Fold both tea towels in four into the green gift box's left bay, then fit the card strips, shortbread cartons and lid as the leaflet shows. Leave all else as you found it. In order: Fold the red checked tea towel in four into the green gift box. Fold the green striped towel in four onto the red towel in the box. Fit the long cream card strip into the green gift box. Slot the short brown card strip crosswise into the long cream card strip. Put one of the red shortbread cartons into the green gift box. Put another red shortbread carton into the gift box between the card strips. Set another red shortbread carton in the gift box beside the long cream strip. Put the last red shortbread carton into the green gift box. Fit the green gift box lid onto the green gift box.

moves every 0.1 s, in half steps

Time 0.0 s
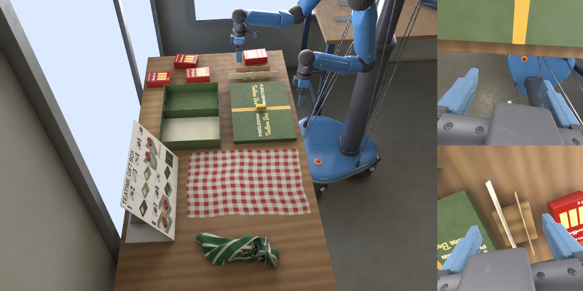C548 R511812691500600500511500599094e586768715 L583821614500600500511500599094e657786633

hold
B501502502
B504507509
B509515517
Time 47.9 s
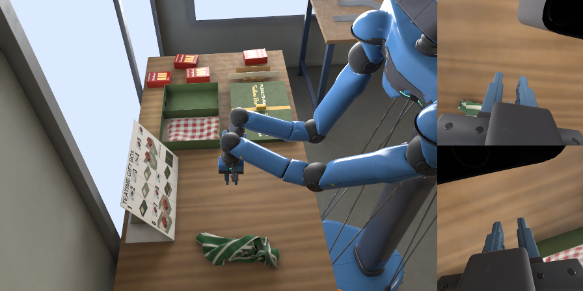C548 R494815518483598499402483506024e579784523 L496815485500600500600500494024e567761449

R510500475498514500500 L510500475500486502500
R520500444498528498503 L518498444502472502500
R528498419499540496500 L526498419503460505500
R533496404497548495500 L530498405503454505500
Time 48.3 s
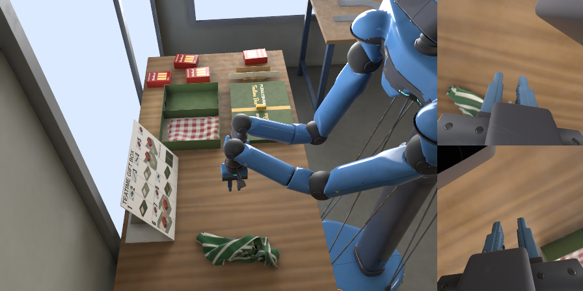C548 R498815507484599501404485525024e581785520 L499815475498600501599502513024e572769442

R535498400495550495500 L533498400503450505500
R535500402495550495500 L533498402503448505500
R533500402495550495500 L533498402501450504500
R533500402494552497500 L533498402501450504500
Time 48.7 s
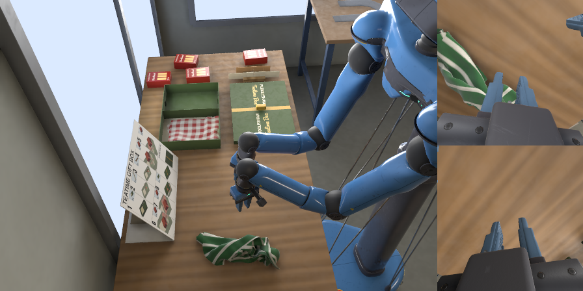C548 R505815485488599503421489560027e581784513 L506814453493600502587505549024e583779431

R535500402492552499500 L533500402501448504500
R535500400490550501503 L533500400501450504500
R535500400492550499500 L533498400503450505500
R535500400493552495500 L533496402503450505500
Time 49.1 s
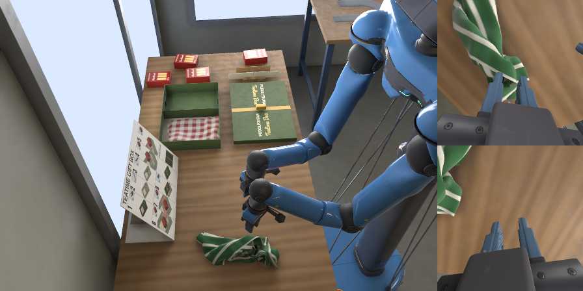C548 R513815463490599502450493586027e581783505 L513814431489599501561506579024e594784422

R533498400495552491500 L531498401501450504500
R533498400498550490505 L531498401501450504500
R535498400497550491500 L531498399501450504500
R535502400495550493500 L533498400501450504500
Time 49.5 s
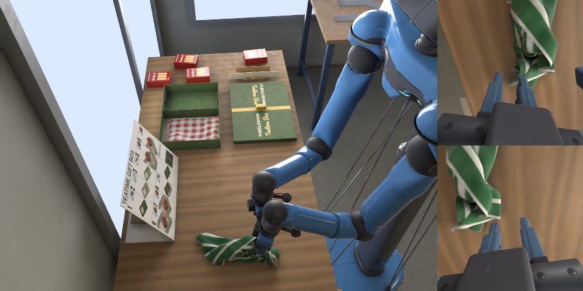C548 R520815440497600503487497599032e577777492 L520813408485599498526506596024e602787416

R533510402494544497500 L533498402501450504500
R532520404496534497500 L533498402501448504500
R532536410496522497500 L533498400501448504500
R526546417496510499500 L533498400501450504500
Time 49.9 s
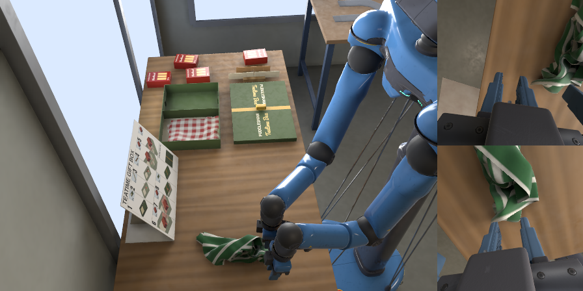C548 R528820419500600501513499599032e576771481 L527813386483598494486504599024e606788412

R520544434498504500500 L533498402501450506500
R515534454 L532498406501452506500
R507518477 L526496421501460504500
R501504494 L519496442502472502500
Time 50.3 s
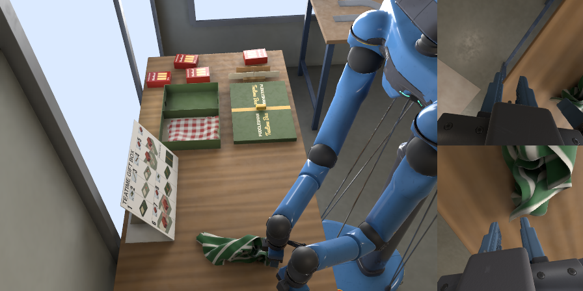C548 R531827408500600501515499599032e576765473 L534812366482598490453500588024e608788408

L510498471500486500500
R500500502
hold
hold
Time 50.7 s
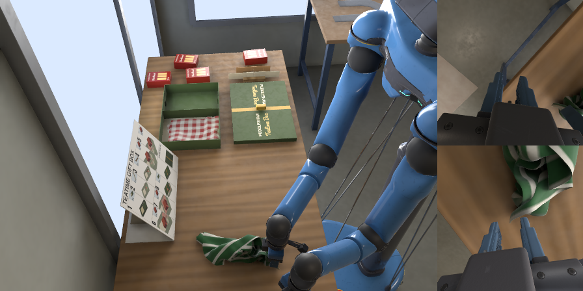C548 R531827408500600500515500599032e576765474 L535812362483598489447500585024e607787407

hold
hold
R500500500
R498500500
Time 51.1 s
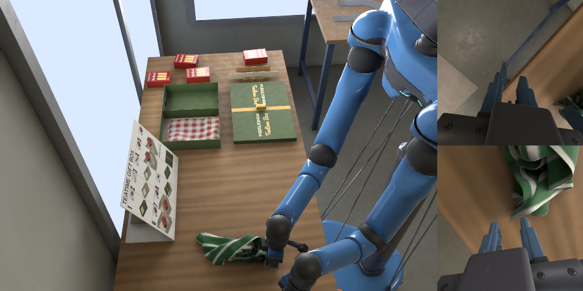C548 R531828408500600500515500599032e576765474 L535812362483598489447500585024e607787407

hold
hold
hold
R509522497500510502500
R515546496500522502500
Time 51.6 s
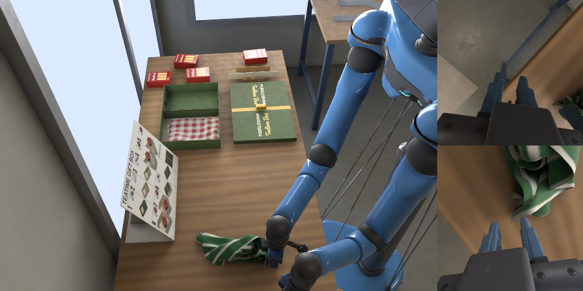C548 R531829407500600500518500598032e576765473 L535812362483598489447500585024e607787407

R515550496500522500500
R511544496498518500500
R507536497498512500500
R504528501
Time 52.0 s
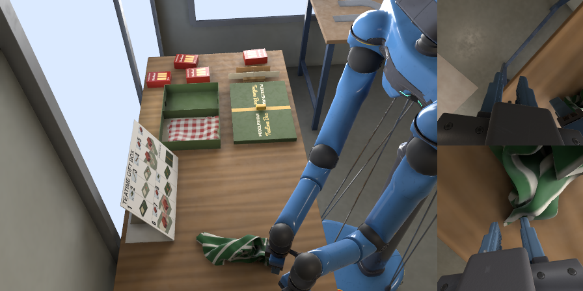C548 R534839407500600500531500595032e576765472 L535812362483598489447500585024e607787407

R502522500
R500522500
R500512500
hold
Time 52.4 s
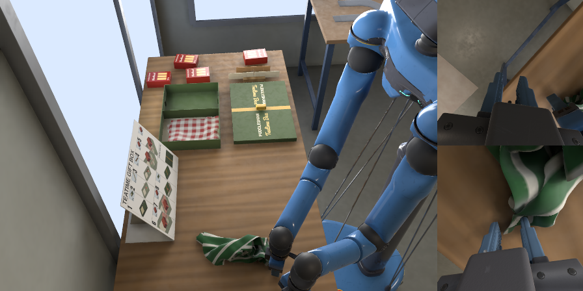C548 R534844407500600500532500595032e576763471 L535812362483598489447500585024e607787407

hold
R500500500500500500468
hold
hold
hold
